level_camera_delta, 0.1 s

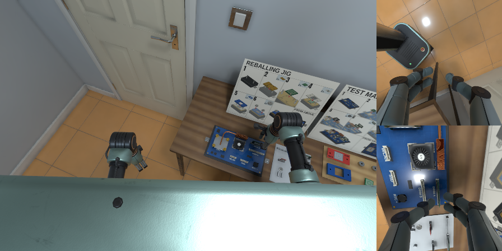R 355 785 298, 3 100 7, 37 -8 93, 15, tips 0 -17 145, 12 16 147, -12 16 147. L -225 790 199, -3 100 -3, -62 1 78, 24, tips 0 21 145, 12 -20 147, -12 -20 146. Base. Camera 872, 0 90 43, 100 0 0

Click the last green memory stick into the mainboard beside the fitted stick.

R503500499500500500499t500500500i500499500m500499500 L500500500500500500501t500500500i500500500m500500500 B500500500
